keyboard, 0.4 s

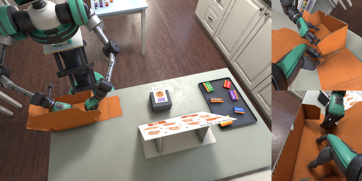R -453 912 390, 0 100 -2, 99 0 -12, 93, tips 15 -8 124, 24 101 126, 7 99 124, -10 40 66, -22 39 60. L -296 887 385, 0 94 -33, 97 8 23, 0, tips 15 -40 123, 28 -51 124, 6 -51 124, -10 -43 55, -22 -42 51. Base. Camera 927, -3 86 52, 100 4 0

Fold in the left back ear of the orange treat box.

R> z2 index -1 0 -1 middle -1 2 2 L> a12 s8 e10 l3 thumb 1 0 -1 index -1 4 -2 middle 0 -2 3
